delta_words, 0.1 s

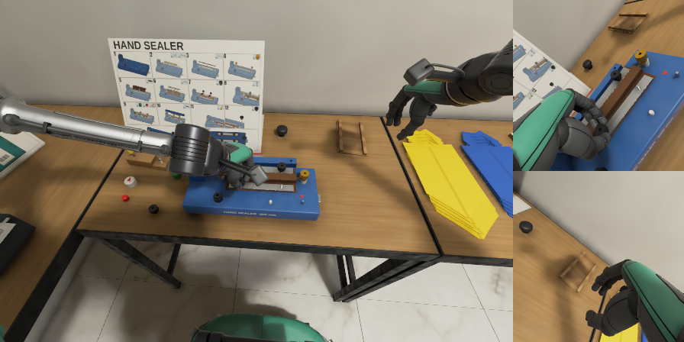R 311 323 374, 0 100 0, 5 0 100, 31, tips 15 24 124, 23 69 125, 6 70 125, -10 40 66, -21 39 60. L -43 423 304, -1 100 -1, -42 -1 -91, 12, tips 18 -33 124, 23 -60 125, 6 -61 125, -10 -40 59, -21 -40 54. Base. Head 4 43. Camera 497, -1 79 62, 100 1 0

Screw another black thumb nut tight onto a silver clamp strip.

R right 0 open 1t500499500i500501500m500500500r500500499l500500500 L left 1 cw 24 tipright 1 close 12t496481493i499508497m500509497r500500499l500499498 B500500500
